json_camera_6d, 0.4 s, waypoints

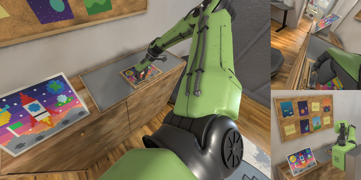R 41 -81 678, 1 66 75, -93 28 -24, 5, tips 15 37 124, 23 57 125, 6 57 125, -10 41 63. Base. Head -40 52. Camera 539, 0 -62 -79
{"arm": {"position": [0.041, -0.081, 0.678], "rotation": [0.371, 0.696, -0.614, -0.929, 0.285, -0.239], "gripper": 0.005, "thumb": [0.015, 0.037, 0.124], "index": [0.023, 0.057, 0.125], "middle": [0.006, 0.057, 0.125], "ring": [-0.010, 0.041, 0.063]}, "base": [0.000, 0.000, 0.000], "head": [-0.696, 0.908]}

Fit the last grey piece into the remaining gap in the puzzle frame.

{"arm": {"position": [0.041, -0.077, 0.682], "rotation": [0.371, 0.699, -0.611, -0.928, 0.287, -0.235], "gripper": 0.001, "thumb": [0.015, 0.039, 0.123], "index": [0.023, 0.055, 0.125], "middle": [0.006, 0.056, 0.125], "ring": [-0.010, 0.041, 0.063]}, "base": [0.000, 0.000, 0.000], "head": [-0.693, 0.907]}
